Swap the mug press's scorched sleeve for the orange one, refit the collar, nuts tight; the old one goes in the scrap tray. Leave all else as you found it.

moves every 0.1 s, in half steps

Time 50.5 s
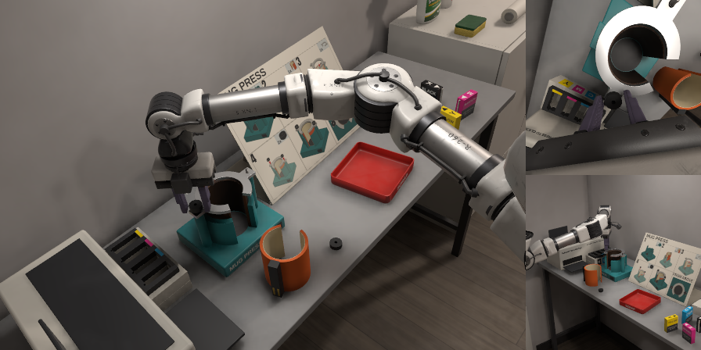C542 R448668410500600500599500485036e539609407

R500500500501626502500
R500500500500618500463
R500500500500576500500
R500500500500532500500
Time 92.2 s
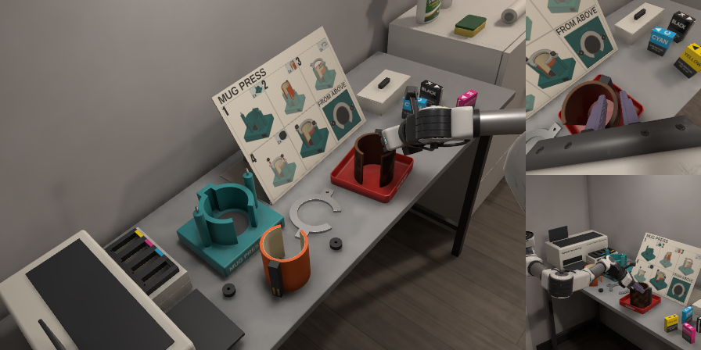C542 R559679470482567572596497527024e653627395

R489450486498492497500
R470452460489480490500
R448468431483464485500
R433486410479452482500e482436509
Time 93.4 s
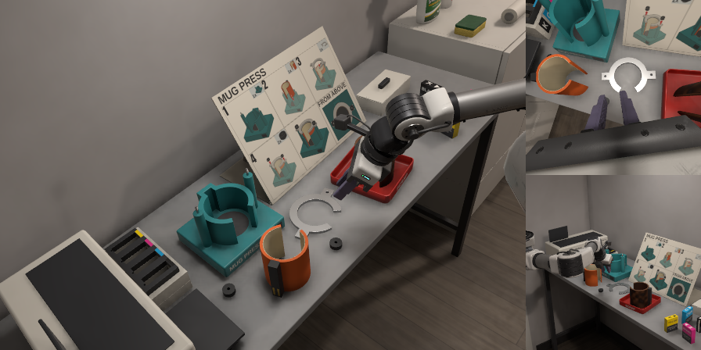C542 R520672417449585512525501597024e641611404

R421498392494436516500
R421498392496438519500
R422498393497440525500
R426498396500444529500
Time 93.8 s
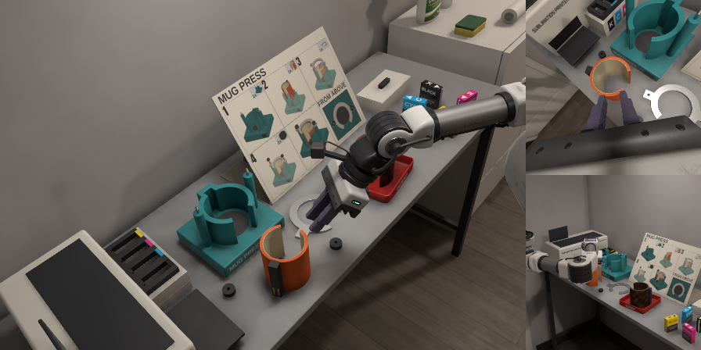C542 R504672395437576486482504598024e633622411

R437506414500454526500
R457516440500468519500
R477520467499482510500
R491512487
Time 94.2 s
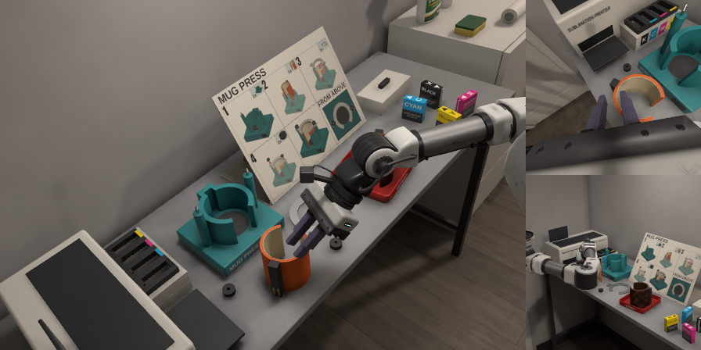C542 R496674384433569473462500593024e626632414

hold
hold
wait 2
R500500500501500502500
hold
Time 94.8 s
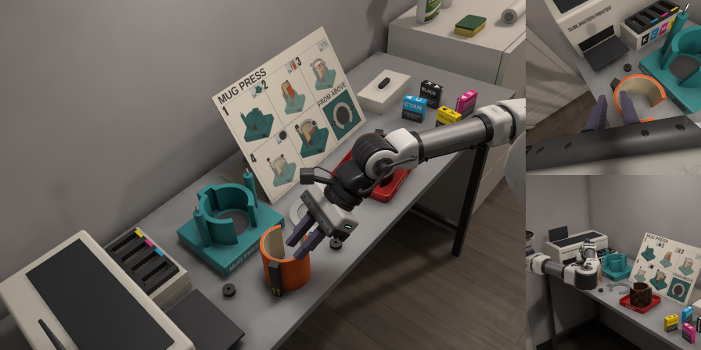C542 R496675384433569473462500593024e626633414

hold
hold
R496514500
R492528498
R489536498497498499500
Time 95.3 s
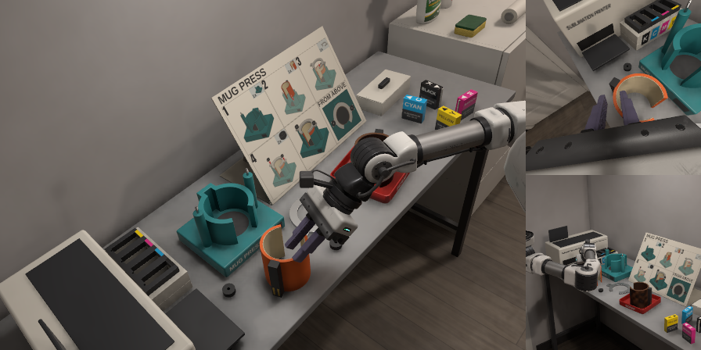C542 R496677384433569473462500593024e625635414

R492534498
R494520499
R499508498
hold
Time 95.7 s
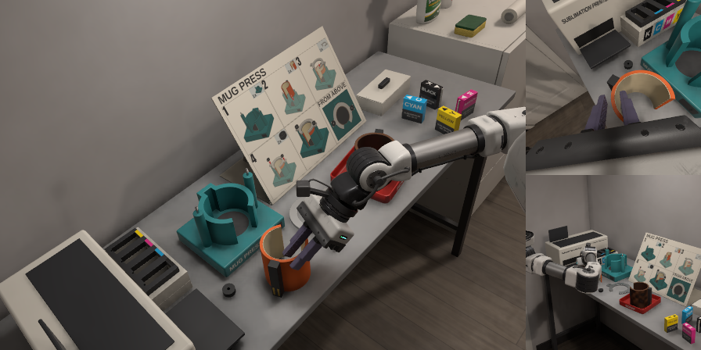C542 R494682384433569471461501592024e623637415

R501500502500500500476
hold
hold
hold
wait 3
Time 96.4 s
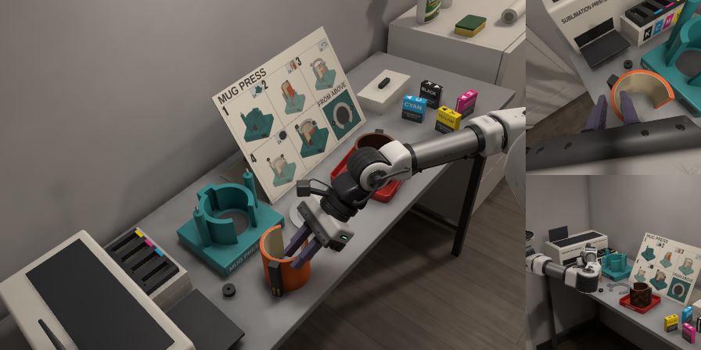C542 R495682384433569471461501592024e624637415

hold
hold
hold
hold
hold
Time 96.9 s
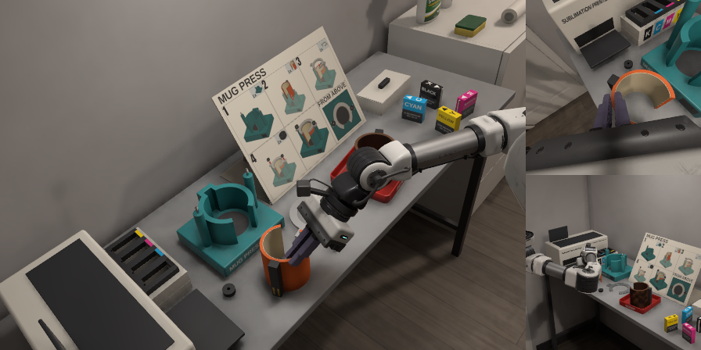C542 R495682384433569471461501592007e624637415

R498478501
R497450502
R492416503
R488394508501500502500
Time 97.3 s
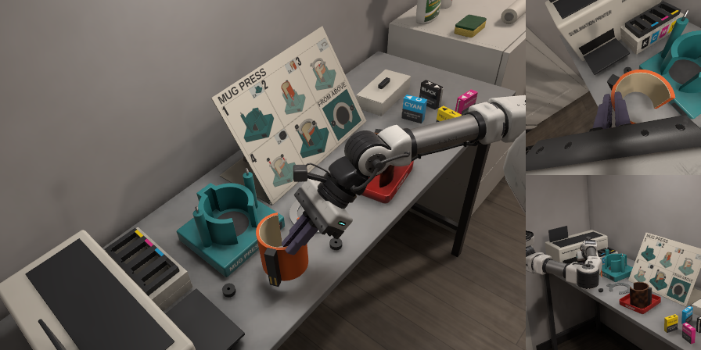C542 R494670385433569471461501592007e623632416

R482380512
R479376516500502500500
R471382521500510493500
R463394531497524485500
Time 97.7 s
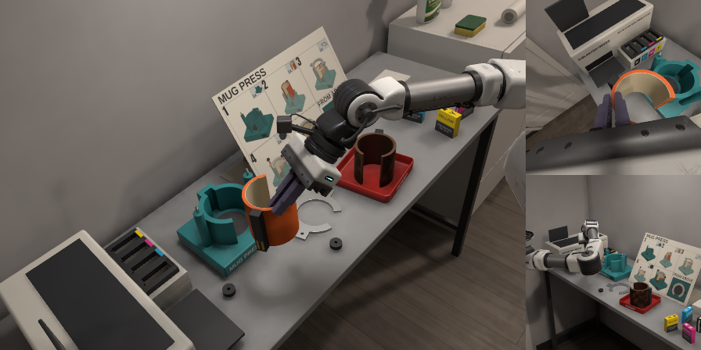C542 R489646388435571474466503594007e618619417

R455424536496540476500
R452456540496552472500
R452482543498558471500e421404489
R454494544502560473500e415450498
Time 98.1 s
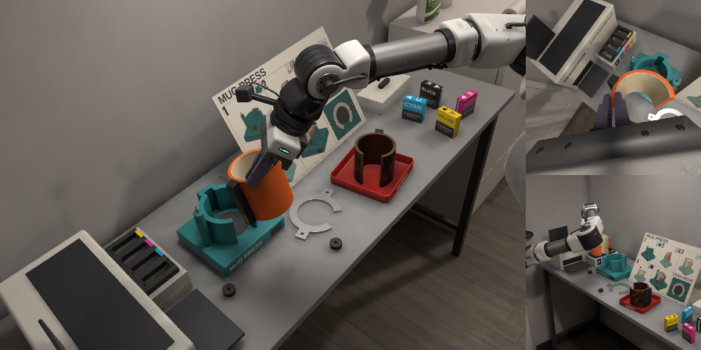C542 R479638396445583493502509600007e603597416

R456500543504562476500e409488506
R457502544504564481500e408498505
R457504544507566486500e406504501
R458504542510566489500e404512498
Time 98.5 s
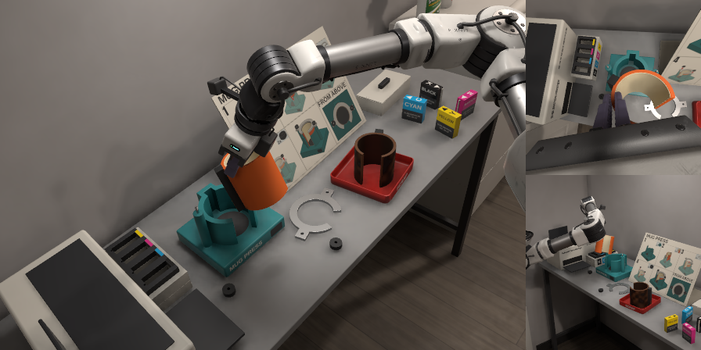C542 R471639405459589518546503589007e585595417

R458502542512566492500e406506491
R459502543514566496500e406508487
R459500543519566500500e408498479
R458500542521564503500
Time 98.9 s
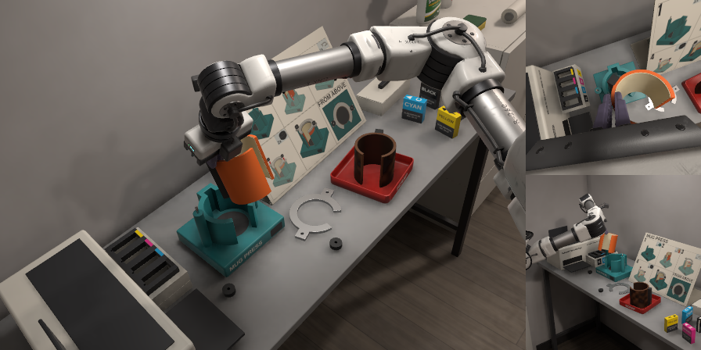C542 R462639413475587542581495559007e566596415

R458498542524562508500
R458498542525562510500
R459498540528558513500
R462496537529554515500
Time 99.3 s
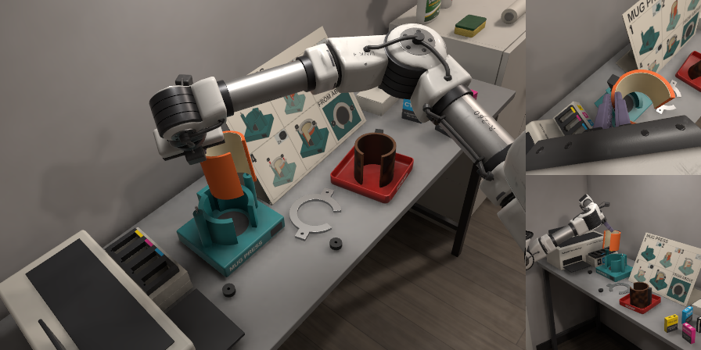C542 R453638421491577563598496519007e549594407

R471498528524542515500
R480498520518528510500
R491500513510514505500
R496500505
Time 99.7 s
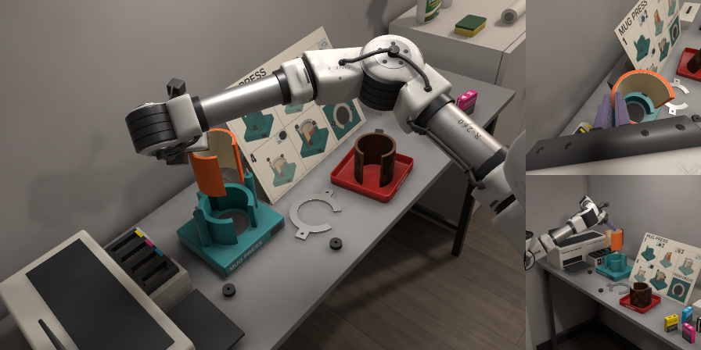C542 R450638425498570572600501501007e540595402

hold
hold
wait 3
R500514500
R500532500
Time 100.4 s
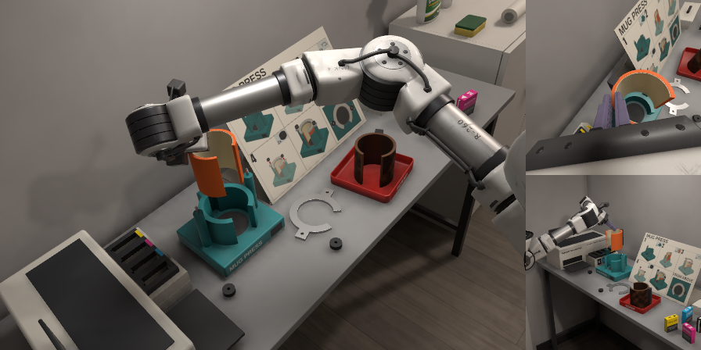C542 R449639425498570572600501501007e539595402

R499550498
R499554498502498499500
R500548496
R501536497
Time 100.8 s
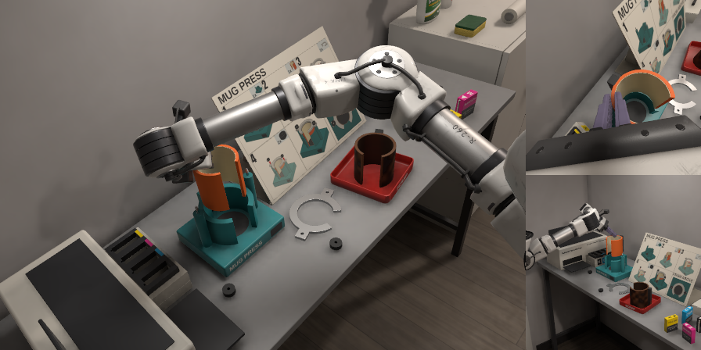C542 R449649424498569572600501502007e539600404

R501518497
R500508500500500500500
R500500500
hold
hold
